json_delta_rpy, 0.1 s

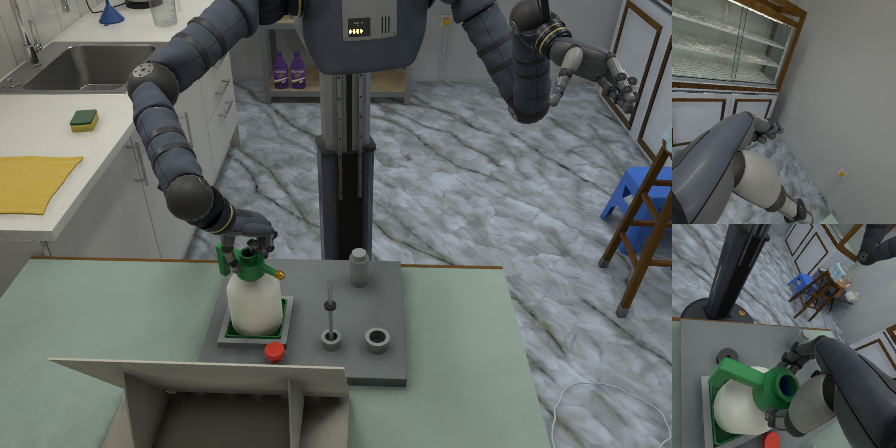R 500 -341 199, 0 0 -100, -54 84 0, 47, tips 15 17 124, 24 79 125, 6 78 125, -10 41 64, -21 39 58. L 577 254 480, 78 -36 -52, -48 -87 -12, 96, tips 15 12 123, 21 -106 124, 4 -106 125, -13 -107 122, -28 -104 102. Base. Camera 1365 -366 899, -79 18 -59, 23 97 -2

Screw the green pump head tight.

{"right": {"position": {"x": -0.3, "y": 0.3, "z": -0.5}, "rotation": {"roll": 0.2, "pitch": -0.1, "yaw": -10.8}, "grip": 0.33, "thumb": {"thumb_x": 0.2, "thumb_y": 3.3, "thumb_z": -1.2}, "index": {"index_x": 0.0, "index_y": -4.5, "index_z": -1.3}, "middle": {"middle_x": -1.0, "middle_y": -5.3, "middle_z": -1.2}, "ring": {"ring_x": 0.0, "ring_y": 0.0, "ring_z": -1.7}}}
